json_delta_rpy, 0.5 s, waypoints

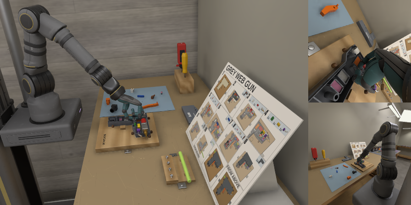R 438 -148 31, 0 -22 -98, 100 1 0, 0, tips 15 30 90, 15 48 91, 6 37 55. Base. Camera 450 -1081 535, 7 90 -42, 99 -10 -6

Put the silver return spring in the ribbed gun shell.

{"arm": {"position": {"x": -0.3, "y": 1.5, "z": -1.8}, "thumb": {"thumb_x": 0.2, "thumb_y": 3.0, "thumb_z": -1.2}, "index": {"index_x": 0.9, "index_y": -3.1, "index_z": -1.0}, "middle": {"middle_x": 0.0, "middle_y": 0.0, "middle_z": -0.1}}, "base": {"forward": 0.0, "left": -0.2, "turn_left": 0.0}}
